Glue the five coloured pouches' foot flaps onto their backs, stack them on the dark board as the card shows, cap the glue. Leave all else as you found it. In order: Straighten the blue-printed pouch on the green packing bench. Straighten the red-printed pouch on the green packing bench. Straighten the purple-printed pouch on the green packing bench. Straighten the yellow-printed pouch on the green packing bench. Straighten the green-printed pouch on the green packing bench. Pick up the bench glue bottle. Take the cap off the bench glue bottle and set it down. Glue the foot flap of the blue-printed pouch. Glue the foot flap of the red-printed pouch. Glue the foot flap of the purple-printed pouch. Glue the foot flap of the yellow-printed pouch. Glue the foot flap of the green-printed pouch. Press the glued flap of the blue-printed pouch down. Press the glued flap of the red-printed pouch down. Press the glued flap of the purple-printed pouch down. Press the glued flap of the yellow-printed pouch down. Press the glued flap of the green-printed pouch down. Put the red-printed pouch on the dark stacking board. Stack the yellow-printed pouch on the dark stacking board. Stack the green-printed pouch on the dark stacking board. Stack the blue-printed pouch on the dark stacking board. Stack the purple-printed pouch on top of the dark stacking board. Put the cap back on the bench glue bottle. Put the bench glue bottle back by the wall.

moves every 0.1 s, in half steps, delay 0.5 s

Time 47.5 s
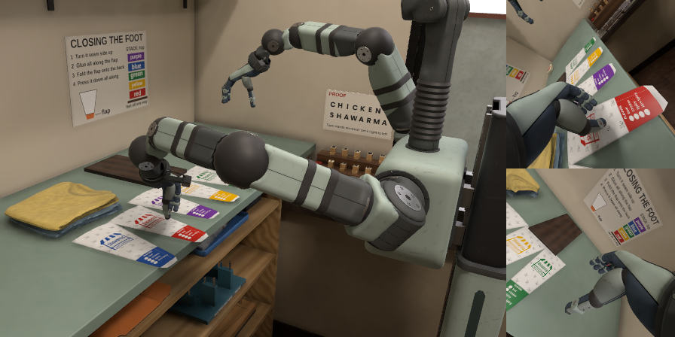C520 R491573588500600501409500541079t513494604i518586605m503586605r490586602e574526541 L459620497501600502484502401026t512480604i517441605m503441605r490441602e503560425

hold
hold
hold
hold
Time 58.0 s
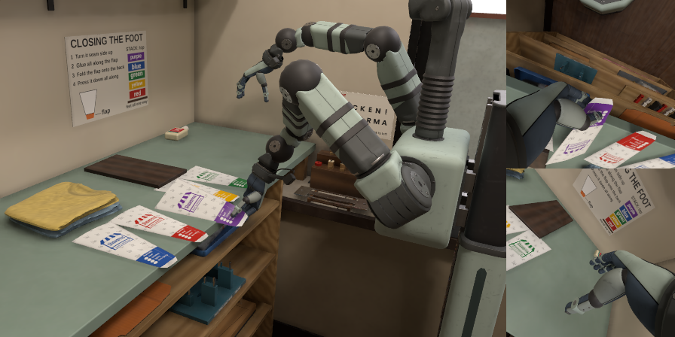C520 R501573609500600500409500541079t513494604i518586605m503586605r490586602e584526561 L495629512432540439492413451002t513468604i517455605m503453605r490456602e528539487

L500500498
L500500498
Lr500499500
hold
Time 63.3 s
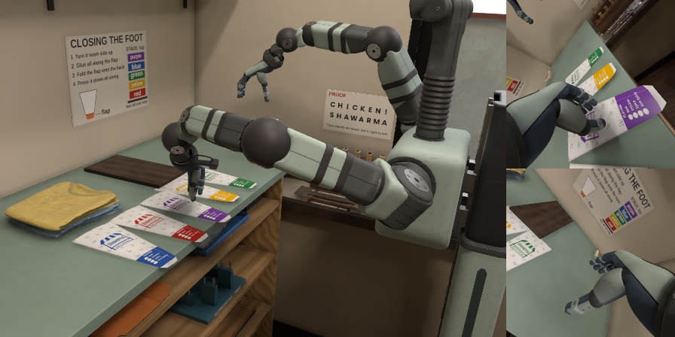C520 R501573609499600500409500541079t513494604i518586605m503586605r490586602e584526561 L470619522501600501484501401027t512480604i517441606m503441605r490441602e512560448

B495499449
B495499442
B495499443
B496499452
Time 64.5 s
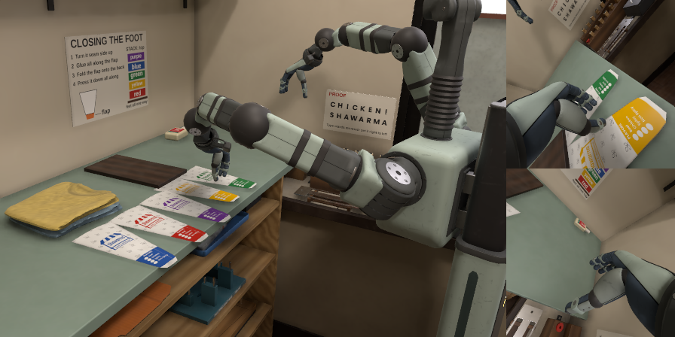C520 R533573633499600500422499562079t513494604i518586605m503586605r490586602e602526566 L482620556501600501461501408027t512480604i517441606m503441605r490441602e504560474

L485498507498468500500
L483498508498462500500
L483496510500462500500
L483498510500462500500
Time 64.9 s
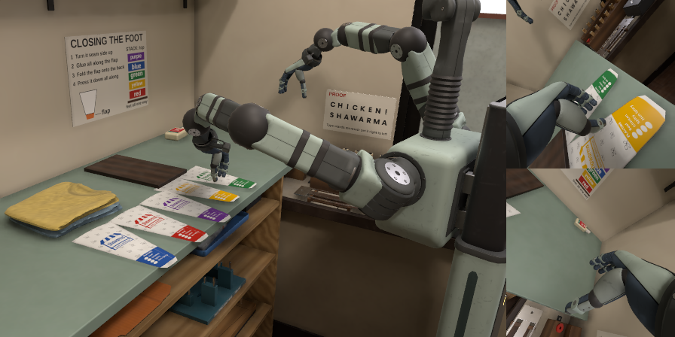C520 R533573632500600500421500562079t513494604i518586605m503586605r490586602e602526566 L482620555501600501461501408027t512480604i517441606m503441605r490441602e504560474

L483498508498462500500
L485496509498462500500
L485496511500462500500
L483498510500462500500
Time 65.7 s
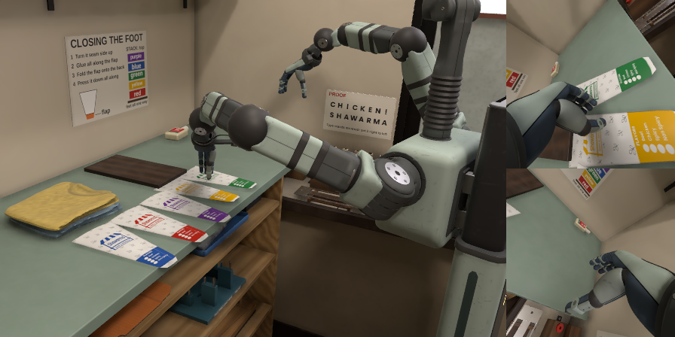C520 R533573632500600500421500562079t513494604i518586605m503586605r490586602e602526566 L474619559502600500511500401027t512480604i517441606m503441605r490441602e504560472

L483498508498462500500
L485498511498462500500
L483498510500462500500
L483498508500462500500
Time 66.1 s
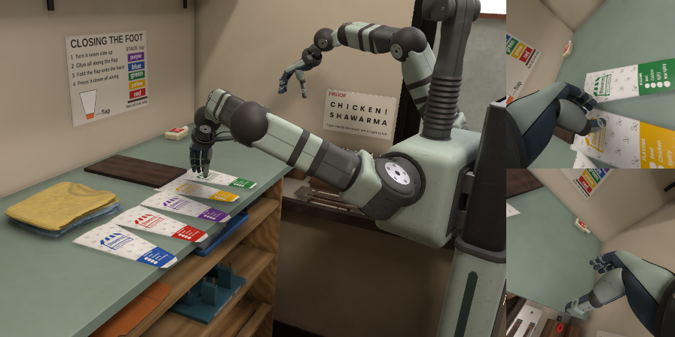C520 R533573632500600500421500562079t513494604i518586605m503586605r490586602e602526566 L470619561502600499539499408027t512480604i517441606m503441605r490441602e504559475

L483498508498462500500
L485496509498464502500
L485496509498464502500
L483498508498462500500
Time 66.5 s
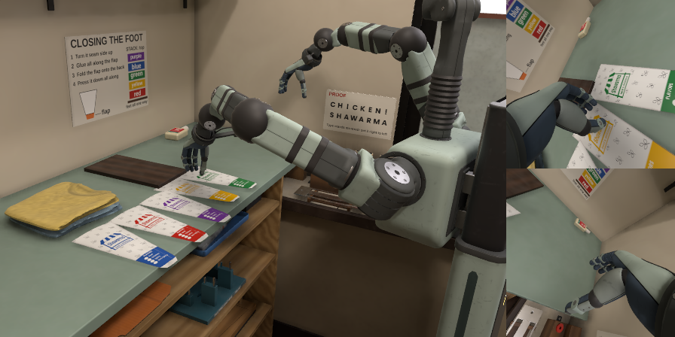C520 R533573632500600500421500562079t513494604i518586605m503586605r490586602e602526566 L466619563503600499564498423027t512480604i517441606m503441605r490441602e505559481

L485498509500464500500
L491498505500478500500
hold
hold
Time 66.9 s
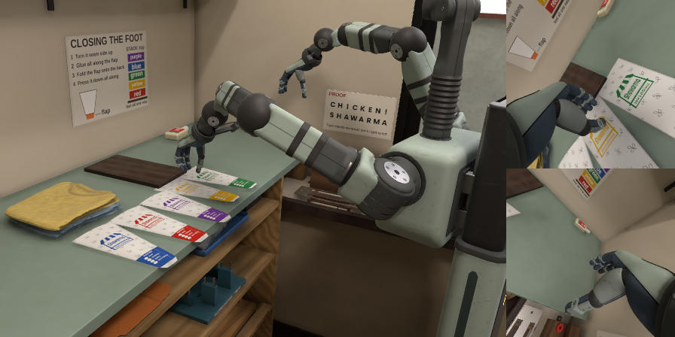C520 R533573632500600500421500562079t513494604i518586605m503586605r490586602e602526566 L461619566502600499582497443027t512480604i517441606m503441605r490441602e507558489

hold
hold
L502502496500500502500t500502500i500498500m500499500r500498500
L501506492
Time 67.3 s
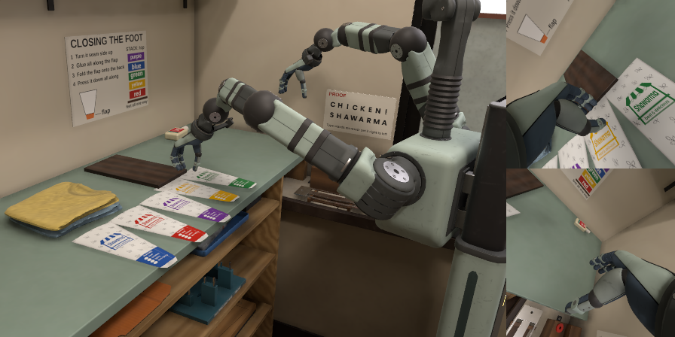C520 R533573633500600500421500562079t513494604i518586605m503586605r490586602e602526566 L458619567503600499592496462027t512480604i517441606m503441605r490441602e510558499

L499506488502500502500t500505500i500496500m500496500r500496500
L499506488502500502500t500501500i500499500m500499500r500499500
L501506488t501504500i500497500m500496500r500497500
L501506490500502504500t501501500i500499500m500499500r500499500
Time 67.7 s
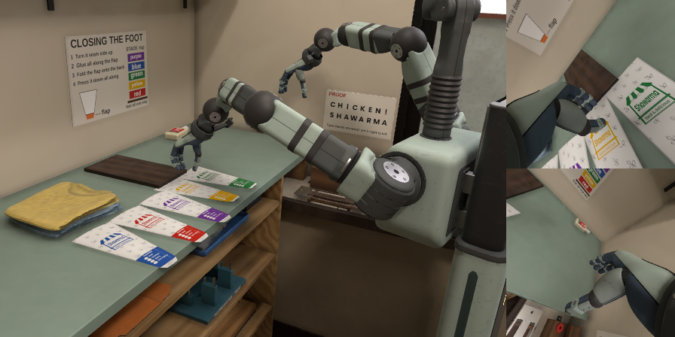C520 R533573632500600500421500562079t513494604i518586605m503586605r490586602e602525566 L458619567503600499592497462027t512480604i517441606m503441605r490441602e510558499

L501506490502502504500t500504500i500496500m500495500r500496500
L501506490t500501500i500499500m500499500r500499500
L499506488502500502500t500504500i500496500m500496500r500496500
L501508488t500501500i500499500m500499500r500499500
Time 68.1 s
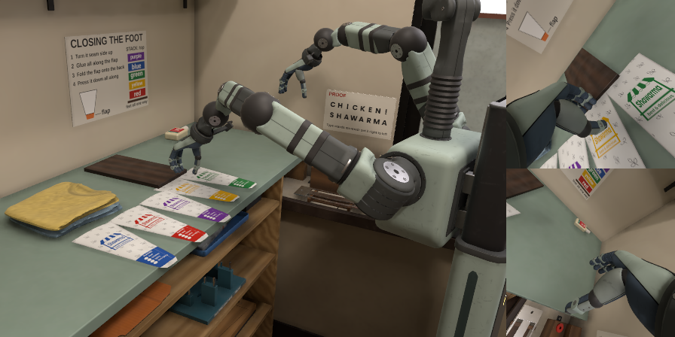C520 R533573632500600500421500562079t513494604i518586605m503586605r490586602e602525566 L458620565502600499592498462033t512483604i517438606m503438605r490438602e509559496

L499512488500500504500t500504500i500496500m500496500r500496500
L495518487502500504500t500507500i500494500m500494500r500493500
L493522491502500504500t500509500i500492500m500492500r500492500
L494524497502500504500r500494500
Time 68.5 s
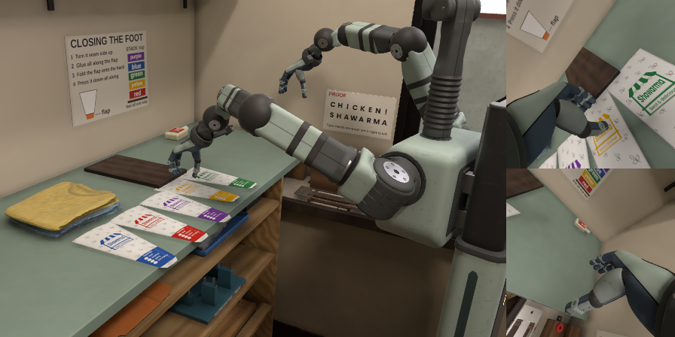C520 R533573632500600500421500562079t513494604i518586605m503586605r490586602e602526566 L458622563500600500592500461038t513486604i517435606m503435606r490435602e508559493

L496516504505500511500
L498508502507500515500t500501500r500499500e491516487
L502504498505500511500t501502500i500497500m500497500r500497500
L504506496t501500501i500498500m500498500r500498500
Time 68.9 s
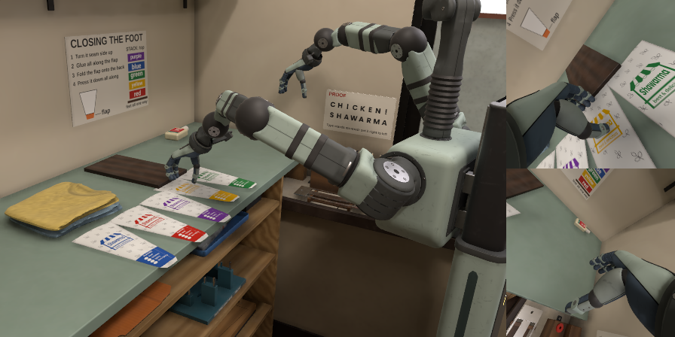C520 R533573632500600500421500562079t513494604i518586605m503586605r490586602e602526566 L456625561497600501592503461049t512491604i518430606m503430606r489429602e506560490

L504508498498500500500t501504501i500495500m500496500r500496500
L506508497t501502501i500498500m500499500r500499500
L508508497t501507500i500496500m500496500r500496500
L509510495t502509499
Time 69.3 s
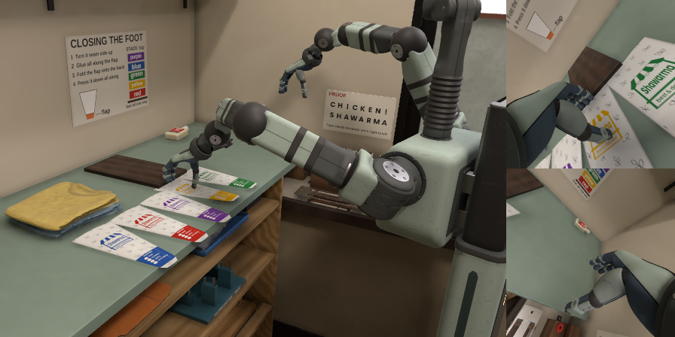C520 R533573632499600500421500562079t513494604i518586605m503586605r490586602e602526566 L455628561490599505591511461060t512498604i518425606m503425606r489425602e505562488

L509510495498502498500t502514498i500495500m500494500r500494500
L511510495t502516497
Lt502515497
L506506499t501512497
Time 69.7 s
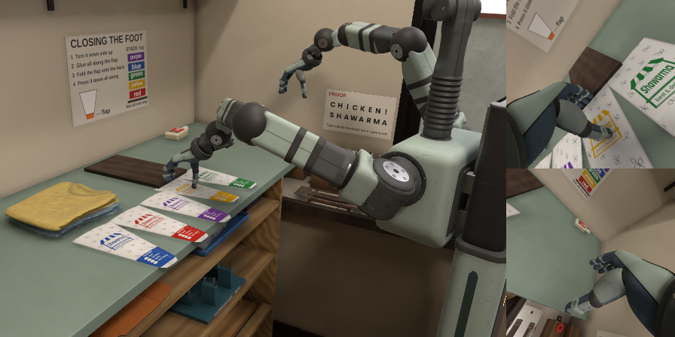C520 R533573632500600500421500562079t513494604i518586605m503586605r490586602e602526566 L456627561490599504592511461062t512496606i518421606m503422606r489421602e505562488

L504496498498500498500
L506486497497500494500t501504499
L506476499497500492500t500497501
L506476499497500492500t499493503
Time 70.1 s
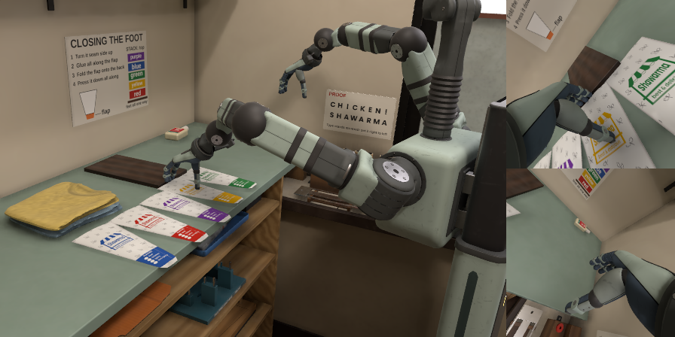C520 R533573632500600500421500562079t513494604i518586605m503586605r490586602e602526566 L457628560491600504591510461077t513505605i518416606m503416606r489416602e505562487

L504484498t499493502
hold
hold
hold
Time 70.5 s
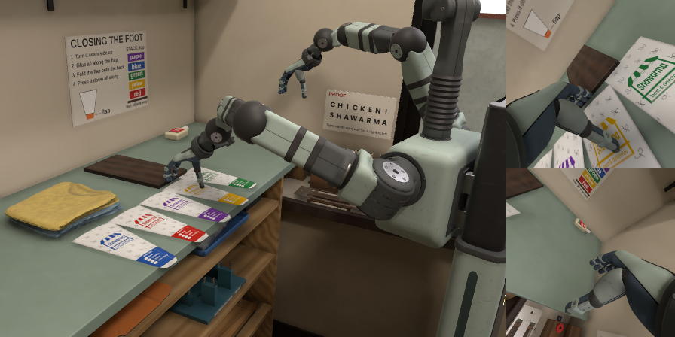C520 R533573632500600500421500562079t513494604i518586605m503586605r490586602e602526566 L457626560495600502592506461081t514514602i518416606m503416606r489415602e505561488

L509480495500510500500t500499500i500502500m500502500r500502500
L515464491500524500500t500496500i500504500m500504500r500504500
L519470488500532500500t500496500r500504500
L519488488500534500500i500499500m500500499r500505500
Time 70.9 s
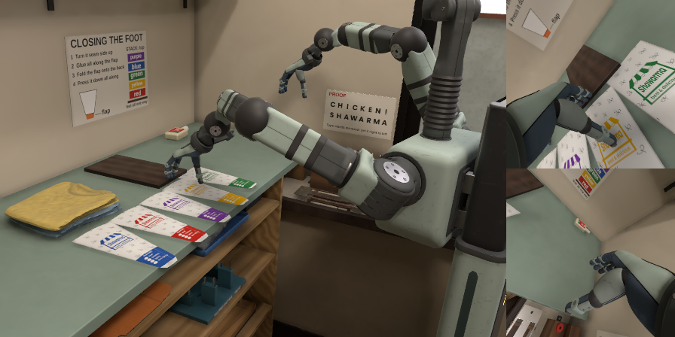C520 R533573632500600500421500562079t513494604i518586605m503586605r490586602e602526566 L458624560497600501592503461079t513507604i518416606m503416606r489415602e506560488

L519498488500534500500t500494501i500502500m500501500r500504500
L519498488500536500500t500498500i500502500m500503500r500502500
L521498488500536500500t499497499m500505500r500504500
L521498488500536500500t499498499i500502499m500505500r500505500
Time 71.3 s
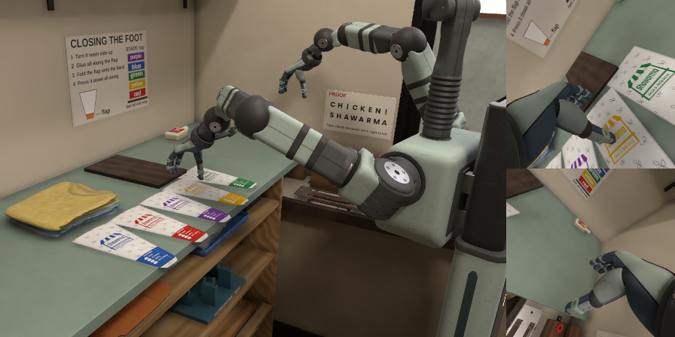C520 R533573632500600500421500562079t513494604i518586605m503586605r490586602e602526566 L460619559497600501587503450072t513503605i518419606m503418606r489418602e506558485

L521498488498536500500t500497500i500503500m500505500r500505500
L521498490498536500500t500494500i500504500m500505500r500505500
L521498490500536500500i500505500m500505500r500504500e496512478
L521498488500536500500t500496500i500505500m500505500r500504500e494518479
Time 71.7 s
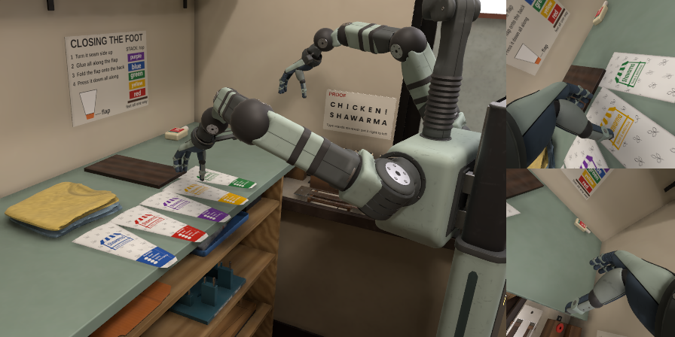C520 R533573632500600500421500562079t513494604i518586605m503586605r490586602e602526566 L464619556498600502571503429066t513499605i518421606m503421605r489422602e505558475

L521500488500536498500t500496500i500504500m500505500r500504500e498510482
L521498488500536498500t500496500i500504500m500505500r500505500e499504488
L521496488500536500500t500496500i500504500m500505500r500504500
L521498488500536500500t500496500i500505500m500505500r500504500
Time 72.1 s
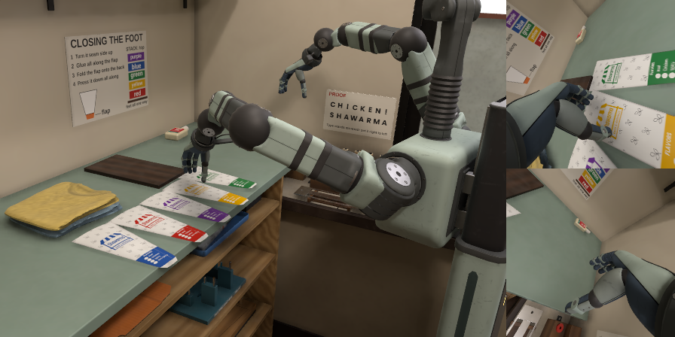C520 R533573632500600500421500562079t513494604i518586605m503586605r490586602e602526566 L468619554498600501549502413056t513494605i518425606m503427605r489428602e504559468

L521500488500534500500t500496500i500505500m500505500r500504500
L521498490498536500500t500496500i500505500m500505500r500505500
L521498490498536500500t500496500i500505500m500504500r500504500
L519498490500532500500t500496500i500506500
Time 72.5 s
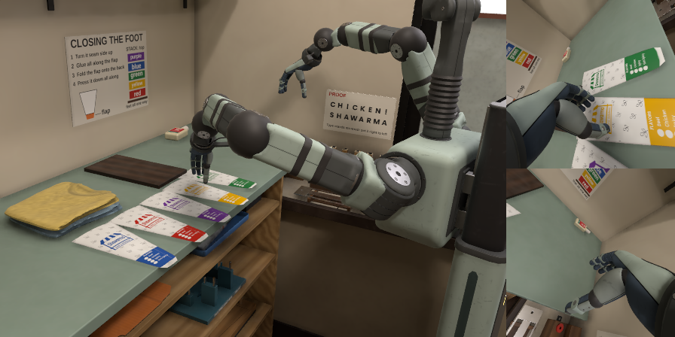C520 R533573632500600500421500562079t513494604i518586605m503586605r490586602e602526566 L472618551499600502523502403045t513490604i517430606m503433605r489434602e504561464

L513498493500520500500t500496500
Lm500502500
Lt500499500m500501500
Lt500499500
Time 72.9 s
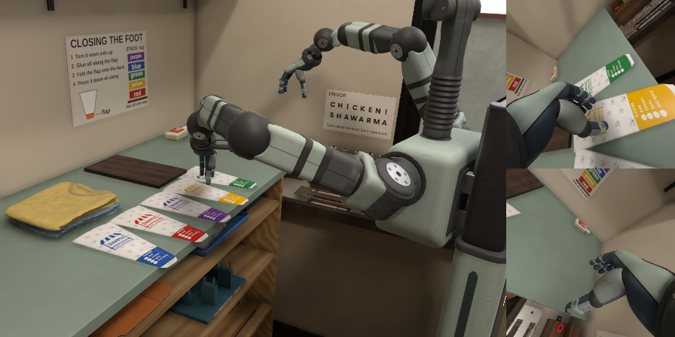C520 R533573632500600500421500562079t513494604i518586605m503586605r490586602e602526566 L476618549500600502496502400035t513485604i517436606m503439605r489439602e504561462

L504502500m500499500
L508516499500502500500
L512530497
L513538495500502500500
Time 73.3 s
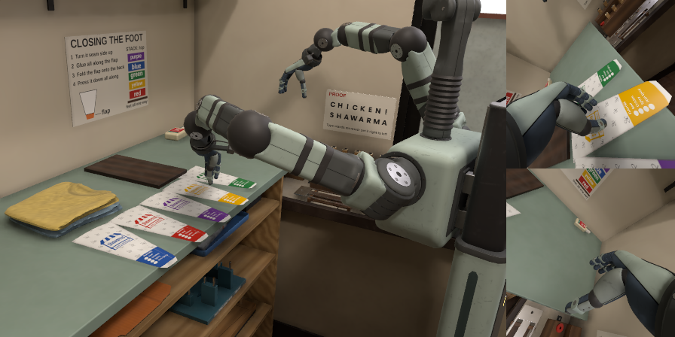C520 R533573632500600500421500562079t513494604i518586605m503586605r490586602e602526566 L478618548500600502484502401027t513481605i517441606m503442605r489440602e504560462

L513538495500504500500
L508530499
L506522499
L517512494500498500500
L529508487
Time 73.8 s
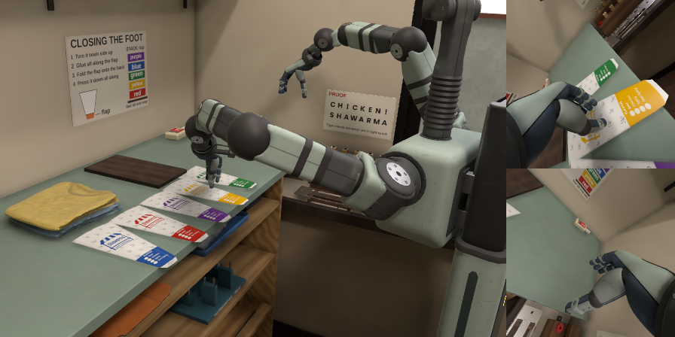C520 R533573632500600500421500562079t513494604i518586605m503586605r490586602e602526566 L479622547500600502483502401027t513481605i517441606m503441605r489440602e504562462

L534508483500498500500e500514474
L536508481t504500501
L538508479498498498500
L536508481498496498500t505501501
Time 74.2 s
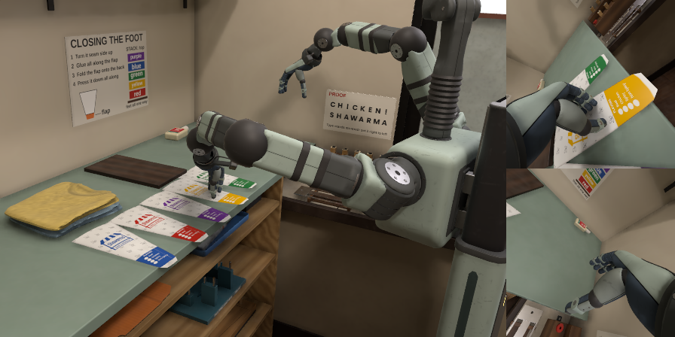C520 R533573632500600500421500562079t513494604i518586605m503586605r490586602e602526566 L481628547500600502481502402027t513481604i517441606m503441605r489440602e503565461

L523508486t506502501
Lt507503501
hold
Lt507504501
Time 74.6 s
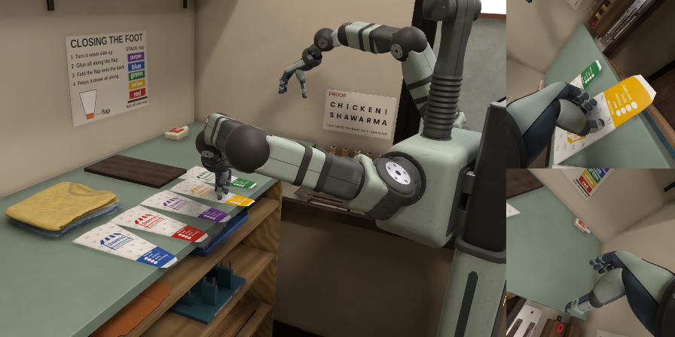C520 R533573632500600500421500562079t513494604i518586605m503586605r490586602e602526566 L486628544499600503482502402026t509479604i517441606m503441605r489440602e504566456

hold
L504504498t507505501
L502500500500498500500
L500498502500496500500t504505500
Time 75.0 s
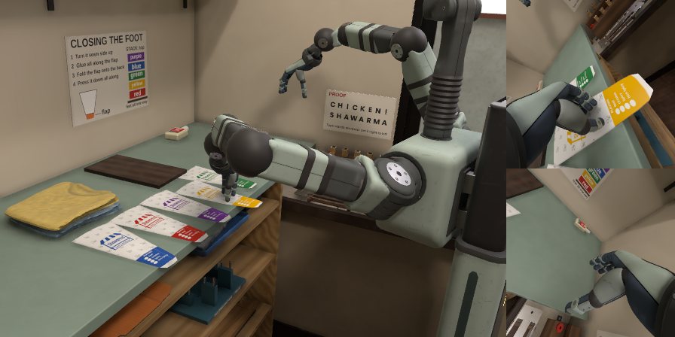C520 R533573632500600500421500562079t513494604i518586605m503586605r490586602e602526567 L491628542500600502484502401024t511478604i517441606m503441605r489440602e504566452

L502492500502494498500
L509480487514496497500t500502500
L517470473530498497500t497499500
L521478466536498497500t496497500
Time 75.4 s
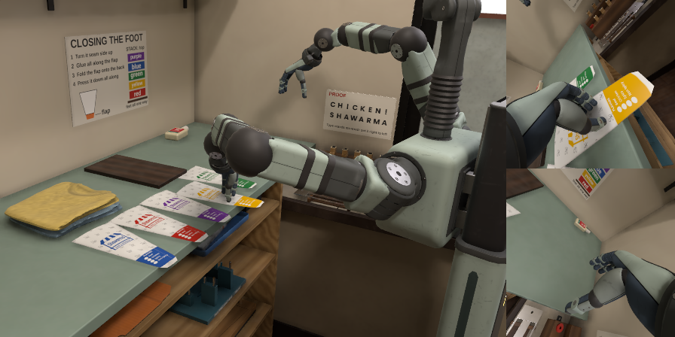C520 R533573632500600500421500562079t513494604i518586605m503586605r490586602e602526567 L491628542500600502484502401026t515480605i517441606m503441605r489440602e504566453

L523488466536496497500t496497500
L523496470534494497500
L525500472534494497500
L527504472536496497500
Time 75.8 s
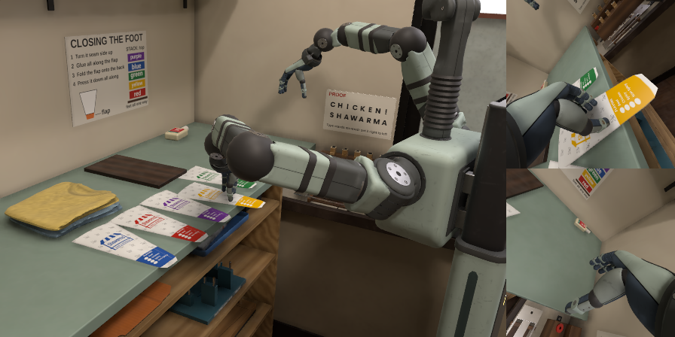C520 R533573633500600500421500562079t513494604i518586605m503586605r490586602e602526566 L491626541501600509487509401030t517483605i517441606m503441605r489440602e505567449

L525504472537496495500
L520506476537496495500
L518510484536496497500m500501500r500501500
L515516487536498499500
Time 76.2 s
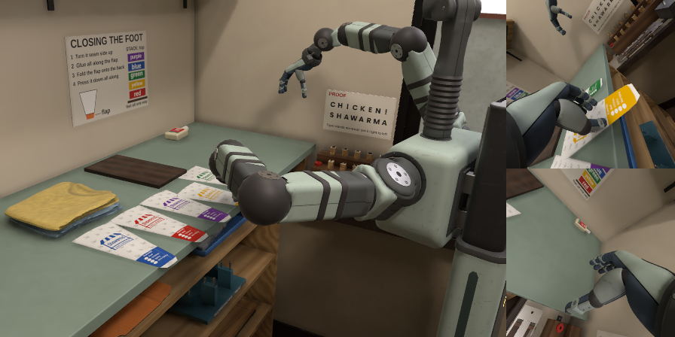C520 R533573632500600500421500562079t513494604i518586605m503586605r490586602e602526566 L496623535502593535491536407027t513480605i517441606m503441605r489440602e511579431

L511520491536500499500t500499500
L507522495536500497500
R502500500 L506522499536500497500
L509522507532500499500
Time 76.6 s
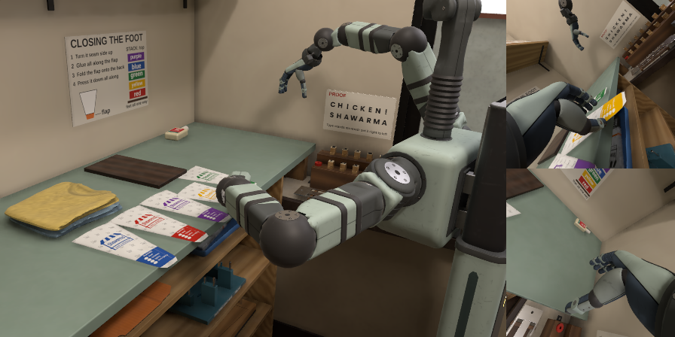C520 R533573632500600500421500562079t513494604i518586605m503586605r490586602e602526567 L501624530503580560496560420027t513480605i517441606m503441605r489440602e521591418

L513518515528500501500
L516508526518500502500
L517502530
L512498521
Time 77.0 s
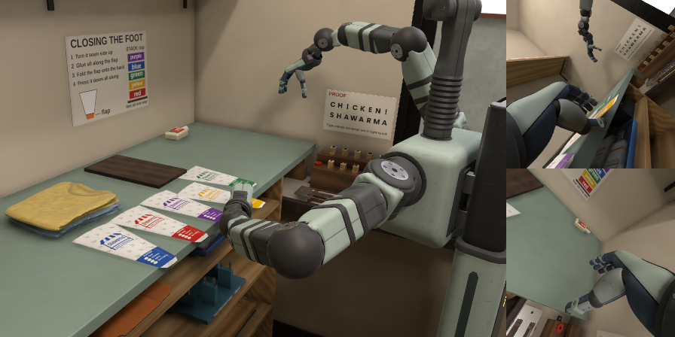C520 R533573632500600500421500562079t513494604i518586605m503586605r490586602e602526567 L502627529504561579497579439026t513480605i517441606m503442605r490441602e525594415

hold
hold
Lt500498500i500503500m500502500r500502500
Lt500494500i500506500m500505500r500505500
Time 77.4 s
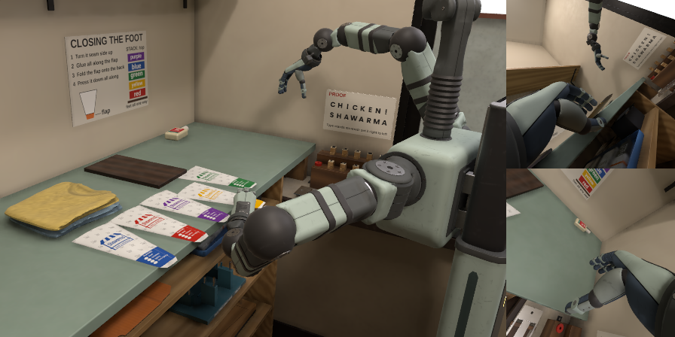C520 R532573632500600500421500562079t513494604i518586605m503586605r490586602e601526567 L505631533504547588497588453025t513479605i517441606m503442605r490441602e515592425

Li500506500m500505500r500505500
Lt500495500i500506500m500505500r500505500
Lt500495500i500506500m500505500r500505500
Lt499495500i500505500m500505500r500505500
Lt500497499i500503499m500501500r500506500
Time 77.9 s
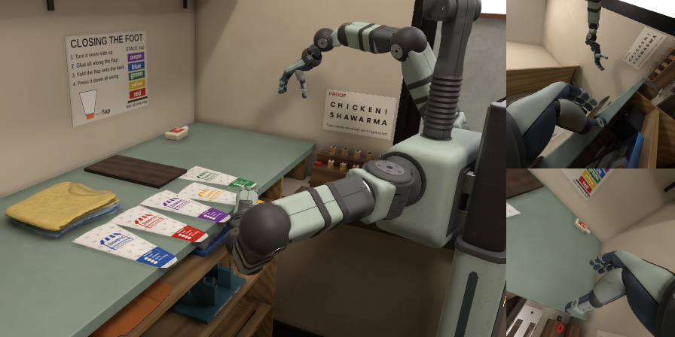C520 R533573632500600500421500562079t513494604i518586605m503586605r490586602e602526567 L505630535504547588498588453024t513479605i517442606m503442605r490442602e512592428

Lt500493498i500505498m500502499r500508500
Lt500499500i500501500m500501500r500502500
Lt500496499i500502500m500502500r500503500
Lt500496499i500502500r500503500
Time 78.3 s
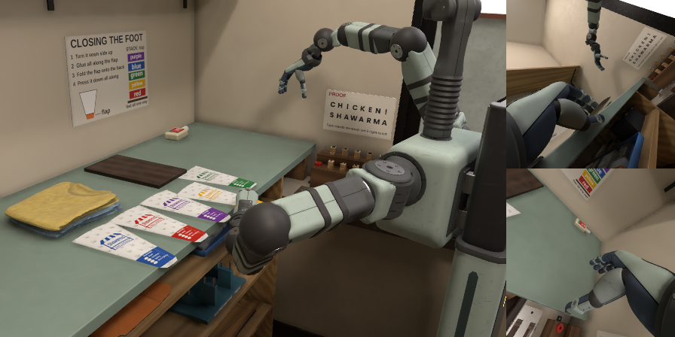C520 R533573632500600500421500562079t513494604i518586605m503586605r490586602e601526567 L505630535504547588498588453011t513473605i517449606m503449605r490448602e512592428

Li500503499m500502499
hold
Lr500502499
L500484500496500504500
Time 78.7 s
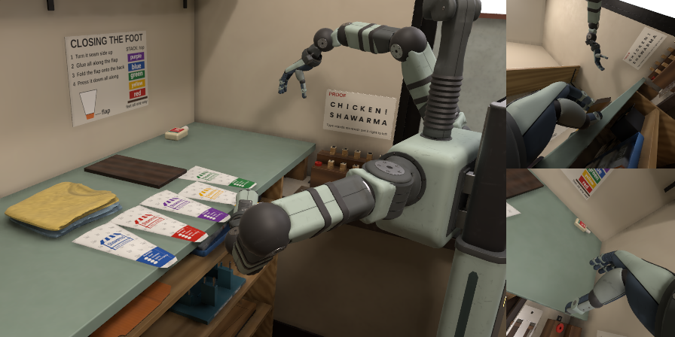C520 R533573632500600500421500562079t513494604i518586605m503586605r490586602e601526567 L505630535504547588498588453002t513467604i517454605m503451605r489455603e512592428

L502446502487498511500
L506420503478498518500t500498499
L508428503472500521500
L506450503468500521500
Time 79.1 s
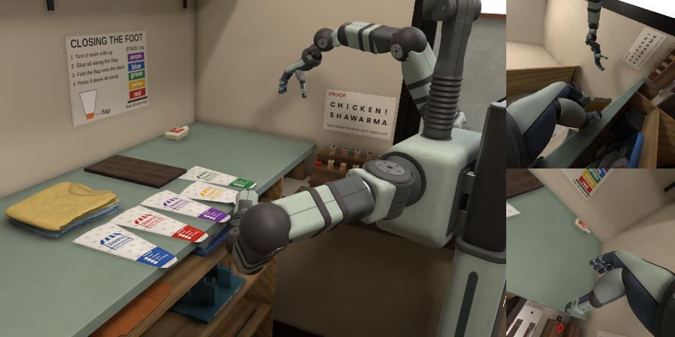C520 R533573632500600500421500562079t513494604i518586605m503586605r490586602e601526567 L505630535504547588497588453000t513466604i518455605m503453605r489457603e513592428

L504468502468498519500t500497499
L504476502468498519500
L506478503468498519500
L506478505468498519500
